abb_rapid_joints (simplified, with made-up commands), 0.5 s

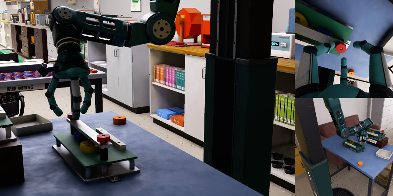R joints 8 8 94 41 -104 94, 426 21 938, 0 0 -100, -4 -100 0, 56, tips 0 -36 153, 32 18 152, -31 18 152. Torso joints 843. Base. Camera 681 1061 1202, -40 -89 -21, -91 41 -1
MoveAbsJ [8.2,8.3,94.5,41.1,-103.6,93.9], v10, fine, tool0;
g_MoveTo 55.7;
Set_thumb [0.0,-35.8,152.6];
Set_index [31.5,18.2,152.4];
Set_middle [-31.4,18.1,152.2];
Set_torso [843.0];
Set_base [0.0,0.0,0.0];

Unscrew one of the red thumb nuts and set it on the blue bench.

MoveAbsJ [14.7,7.6,95.0,41.2,-107.8,88.9], v80, fine, tool0;
g_MoveTo 55.5;
Set_thumb [0.0,-35.0,152.4];
Set_index [31.7,18.7,152.2];
Set_middle [-31.8,18.2,152.3];
